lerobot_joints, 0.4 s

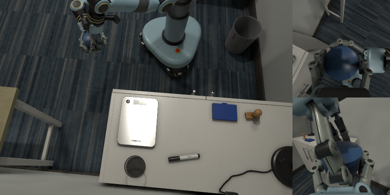R joints 57 -14 35 80 -64 88, 692 127 127, 26 97 -4, 97 -26 1, 78. L joints 62 -14 66 -4 -103 -10, 695 95 136, 34 -12 -93, -32 -95 0, 83. Torso joints 357. Camera 846 656 927, -21 -25 -95, -76 64 0
{"right_j1.pos": 56.9, "right_j2.pos": -13.7, "right_j3.pos": 35.0, "right_j4.pos": 80.2, "right_j5.pos": -63.8, "right_j6.pos": 88.2, "right_grip.pos": 75, "left_j1.pos": 61.9, "left_j2.pos": -13.7, "left_j3.pos": 65.5, "left_j4.pos": -4.4, "left_j5.pos": -102.7, "left_j6.pos": -10.2, "left_grip.pos": 80, "t1.pos": 356.7}

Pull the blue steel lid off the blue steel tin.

{"right_j1.pos": 57.0, "right_j2.pos": -13.6, "right_j3.pos": 34.0, "right_j4.pos": 80.5, "right_j5.pos": -63.6, "right_j6.pos": 87.6, "right_grip.pos": 65, "left_j1.pos": 63.5, "left_j2.pos": -13.8, "left_j3.pos": 65.6, "left_j4.pos": -4.1, "left_j5.pos": -104.5, "left_j6.pos": -9.9, "left_grip.pos": 70, "t1.pos": 356.7}
